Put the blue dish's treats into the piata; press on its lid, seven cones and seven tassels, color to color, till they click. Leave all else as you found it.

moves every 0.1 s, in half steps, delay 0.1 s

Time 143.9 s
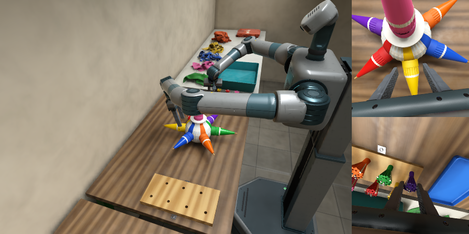C536 R563715620508588546402500517037e626627630 L501704519525597494477500403071e516621445

R500442494496500501500 L509544495
R495448491490500502500 L511556496
R487464481474500505500 L511558496
R479478474460500506500 L509552497
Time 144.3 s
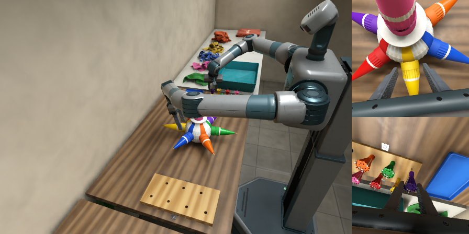C536 R562706619507591541402500517037e629623632 L502712518525597494477499403071e517626446

R475494467448500509500 L509540497
R471508462444500510500 L506526498
R470516460442500511500
R468518459440500512500 L503504497500500500494
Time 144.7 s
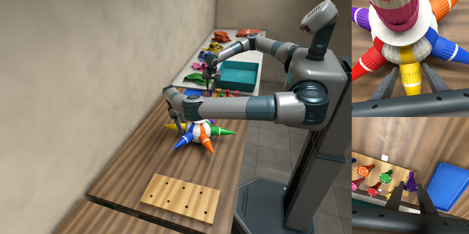C536 R557707613503599512401501517037e634623633 L503718518525597494477499403071e517630446

R468518461440502512500
R468516461438502512500 L503498497502500499494
R470516460440502512500
R468514461441500513500 L501498497500500500494
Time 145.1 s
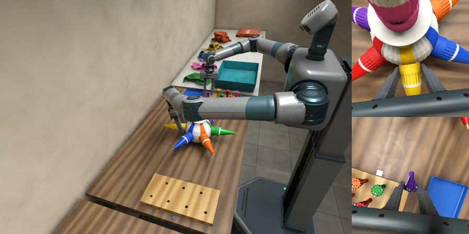C536 R552711607497597477402501518037e637627633 L503718518525597494477500403059e517630445

R468512461441500513500
R468510461441500513500e481546488 L500498496500500500494
R468510461441502513500 L499498492500494500500
R469508462440502512500 L499498485500486500500
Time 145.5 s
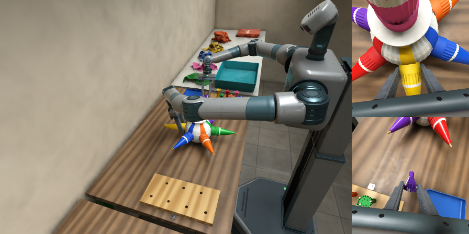C536 R547713601491584446402501517037e636634632 L503718518526597494478500403055e517630445

R468508459440502512500 L498498473500472500500e491494465
R468508454440502512500 L496498461500460500500
R469510445445500512500 L497498452500448500500
R472510442453500511500 L498498448500444500500
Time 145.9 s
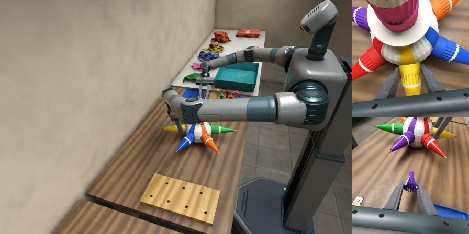C536 R542715594486560421402501518037e629646627 L503718513526597500498500400055e515629436

R479508444467500508500 L500498449500444500500
R487504454 L501498451500450500500
R494502466492502501500 L502498461500460500500
R496498478 L505498473500472500500
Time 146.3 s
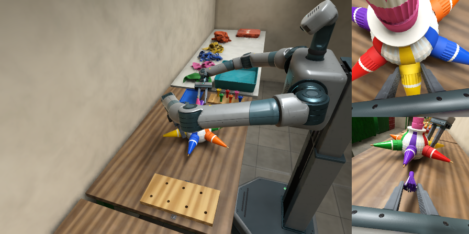C536 R539716587484548413402500518037e626652624 L502718506525597507525500403055e513628426

L504498483
hold
hold
hold
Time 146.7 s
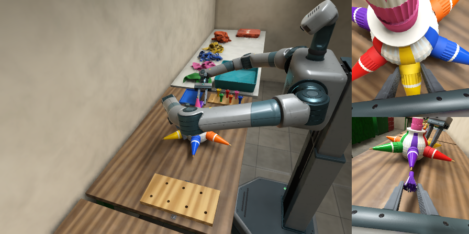C536 R538716585484547413402500518037e626653623 L503718504524597509534501406055e513627420

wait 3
R502496495
hold
hold
R501496497
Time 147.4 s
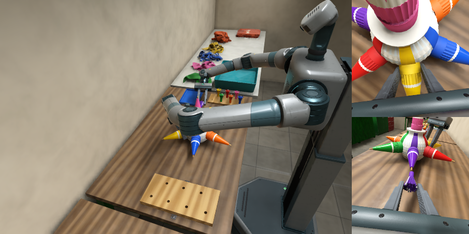C536 R538716585484547413402500518037e626653624 L503718504524597509534501406055e513627420

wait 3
R502496493
R503496490501502502500
R503496484
R501496478
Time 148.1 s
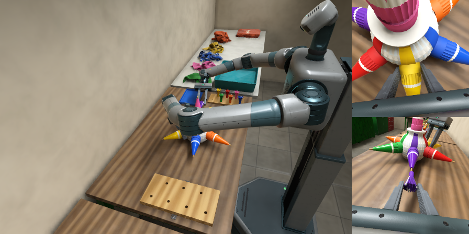C536 R538716584483547413402500519037e627653624 L503718504524597509534501406055e513627420

R498496473500500500500
R498498473
R499498479
hold
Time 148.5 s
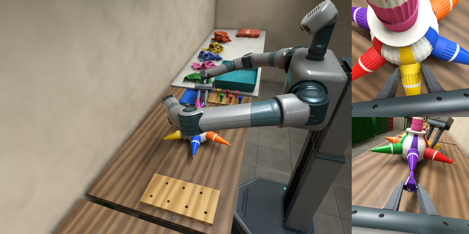C536 R538716580483547413402500519037e628653624 L503718504524597509534501406055e513627420

R500496494
hold
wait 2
R501498491
R501498485500500500507
